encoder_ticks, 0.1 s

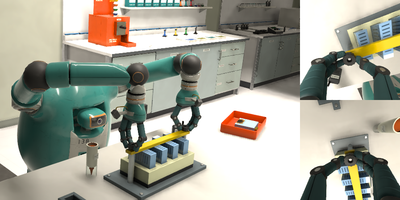R joints 124 53 -92 79 -62 92 57, 513 -133 149, 0 0 -100, -99 13 0, 22, tips 0 -20 145, 12 18 146, -12 20 146. L joints 116 53 -79 79 -69 99 -60, 511 140 150, 0 0 -100, -38 -93 0, 22, tips 0 20 145, 12 -19 146, -12 -19 146. Torso joints 473. Base. Camera 1349 -989 676, -64 71 -30, 72 69 7
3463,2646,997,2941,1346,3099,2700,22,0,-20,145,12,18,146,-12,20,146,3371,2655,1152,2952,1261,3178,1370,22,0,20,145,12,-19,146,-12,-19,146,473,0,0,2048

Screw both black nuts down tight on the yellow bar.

3494,2641,947,2940,1379,3076,2994,7,0,13,127,12,-7,135,-12,-6,135,3349,2652,1188,2953,1240,3198,1068,7,0,-12,127,12,5,135,-12,8,134,473,0,0,2048
